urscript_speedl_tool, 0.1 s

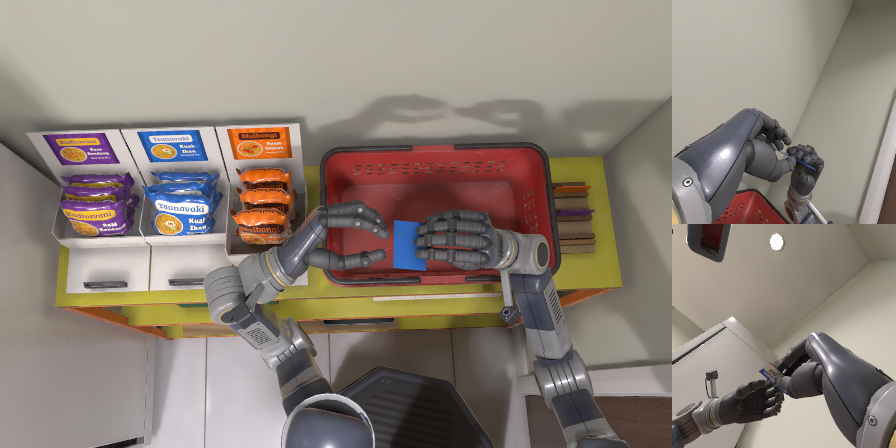R 122 844 191, -98 -17 0, 17 -98 -11, 0, tips 15 40 124, 21 54 125, 4 51 125, -13 49 122, -27 50 109. L 58 831 199, 100 2 -9, -9 60 -80, 18, tips 15 -30 124, 21 -63 126, 4 -63 125, -12 -64 122, -28 -66 110. Base. Camera 2061, 0 96 26, 100 0 0

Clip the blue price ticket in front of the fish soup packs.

speedl(in_tool([0.003, 0.003, 0.000, -0.02, -0.01, 0.71]), a=5) # right
rq_move(255) # right
set_thumb([0.000, 0.000, 0.000]) # right
set_index([0.000, 0.000, 0.000]) # right
set_middle([0.000, 0.000, 0.000]) # right
set_ring([0.000, 0.000, 0.000]) # right
set_little([0.000, 0.000, 0.000]) # right
speedl(in_tool([0.004, 0.003, 0.000, -0.10, 0.03, 0.69]), a=5) # left
rq_move(207) # left
set_thumb([0.000, 0.000, 0.000]) # left
set_index([0.000, 0.000, 0.000]) # left
set_middle([0.000, 0.000, 0.000]) # left
set_ring([0.000, 0.000, 0.000]) # left
set_little([0.000, 0.000, 0.000]) # left
set_base([0.000, 0.000, 0.00])
